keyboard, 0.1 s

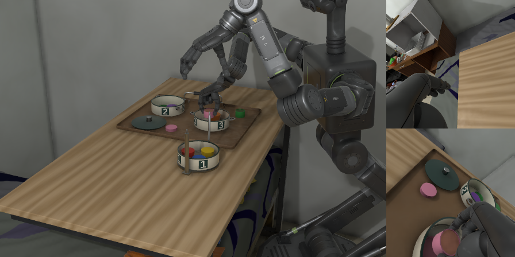R 70 752 1854, 1 100 0, -89 1 46, 23, tips 15 21 124, 15 72 126, 7 45 63, -10 43 56, -22 41 51. L 38 409 1291, 0 100 0, 100 0 8, 96, tips 15 12 123, 21 -106 124, 4 -106 125, -13 -107 122, -28 -104 102. Base. Camera 832, 0 41 91, 100 -1 0

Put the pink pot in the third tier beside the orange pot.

R> f5 x15
